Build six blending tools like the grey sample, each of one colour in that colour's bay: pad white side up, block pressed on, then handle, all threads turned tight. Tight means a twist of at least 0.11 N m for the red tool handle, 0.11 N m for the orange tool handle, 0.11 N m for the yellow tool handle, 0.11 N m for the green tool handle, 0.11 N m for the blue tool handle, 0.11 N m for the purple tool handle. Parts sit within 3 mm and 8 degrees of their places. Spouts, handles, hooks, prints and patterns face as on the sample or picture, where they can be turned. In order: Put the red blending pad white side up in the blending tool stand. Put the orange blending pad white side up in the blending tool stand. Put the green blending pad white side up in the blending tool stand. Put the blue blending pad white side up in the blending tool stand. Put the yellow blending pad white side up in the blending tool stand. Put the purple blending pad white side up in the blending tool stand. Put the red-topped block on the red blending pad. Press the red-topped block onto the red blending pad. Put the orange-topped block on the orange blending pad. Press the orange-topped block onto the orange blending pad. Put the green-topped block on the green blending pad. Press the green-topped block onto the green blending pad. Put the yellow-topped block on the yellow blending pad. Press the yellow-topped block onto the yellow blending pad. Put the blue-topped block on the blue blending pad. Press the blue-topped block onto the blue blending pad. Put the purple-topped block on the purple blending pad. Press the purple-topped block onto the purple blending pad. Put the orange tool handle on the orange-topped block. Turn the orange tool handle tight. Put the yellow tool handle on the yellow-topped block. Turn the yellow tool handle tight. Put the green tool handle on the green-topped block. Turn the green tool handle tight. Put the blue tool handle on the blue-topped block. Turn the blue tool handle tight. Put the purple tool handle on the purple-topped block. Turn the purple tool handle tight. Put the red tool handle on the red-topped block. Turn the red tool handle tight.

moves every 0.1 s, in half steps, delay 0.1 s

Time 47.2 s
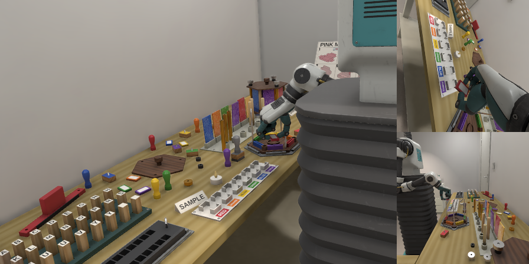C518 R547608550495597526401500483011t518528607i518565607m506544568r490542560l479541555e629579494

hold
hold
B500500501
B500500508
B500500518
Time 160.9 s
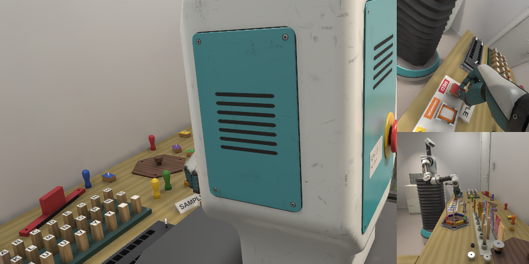C518 R493622493500600500442500419000t516538623i517556624m506544572r490540564l479539558e555570454

R499514496t500505499i500495499m500500497r500501498
R501520496t500506498i501494498m500500497r500500497l500501498
R501526498t500508498i501493498m500500497r500500497l501501498
R501528498i501494498m500500497l501501498
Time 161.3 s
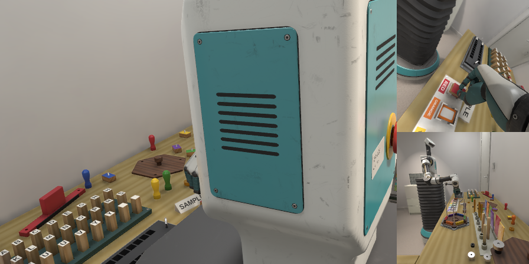C518 R493622493499600500442500418000t516538623i517554624m506544569r490541561l478540555e554570454

R501530498t500506499i500496499m500500497r500500497l501501498
Rt500504499i500498499m500500497l500500498
Rt500502500i500499500m500501498r500501498l500501498
R499532497t500501500i500500501m500501500r500501500l499500500
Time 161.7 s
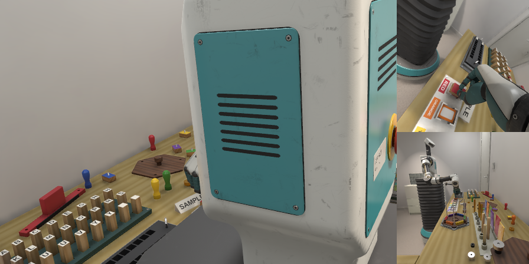C518 R493622493500600500442500418000t516538623i516555624m507544565r490541558l479541553e553571454

Ri500499500m500500502r500501501l500500501
Rr500500502
R501530498t499500500i499501500m500499502l501499502
Ri499502501m500500502r500499502
Rt500502500i500499500
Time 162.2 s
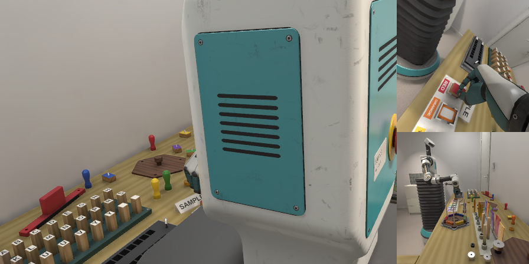C518 R493622493500600500442500418000t516538623i516555624m507544567r490541560l479540554e553571454

Rt500505499i501496499m499500500r499500500
Rt500507498i501495498m500500497r499501498l500501498
Ri501495499r500500497
Rt500506499m500500497r500501497l500501498
Rt500507498i501493498m500500497l500501498
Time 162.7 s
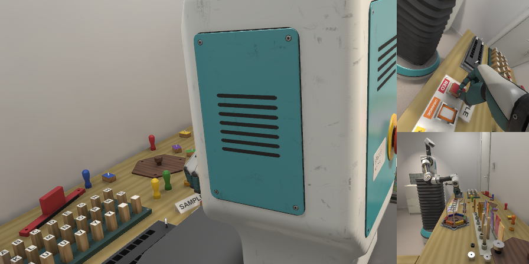C518 R493622493500600500442500418000t516538623i517554624m506544565r490541558l478541553e553571454

R501528496t500506498i500495498m500500498
R501516496t500502499i500499499m500500501r500499500l500500501
R501500496t500499500i500501500r500499501
R499486497t500497500i500504500
